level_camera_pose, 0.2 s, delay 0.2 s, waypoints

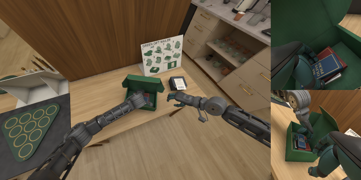R 246 562 229, -20 97 15, -75 -25 62, 38, tips 15 21 124, 24 74 125, 7 74 125, -10 40 66. L 46 676 312, 1 100 2, -15 2 -99, 54, tips 15 -12 124, 24 -81 125, 7 -82 125, -10 -42 56. Base. Head 0 60. Camera 1504, 0 87 50, 100 0 0
R561641307480597515425475562038t500500500i500500500m500500500r500500500 L511669328501600502485502401054t500500500i500500500m500500500r500500500 B500500500 E500500

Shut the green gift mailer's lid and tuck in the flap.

R561640307480597515425475562039t500499500m500500501r500500501 L511661328501600502485502401070t500508500i500491500m500492500r500502509
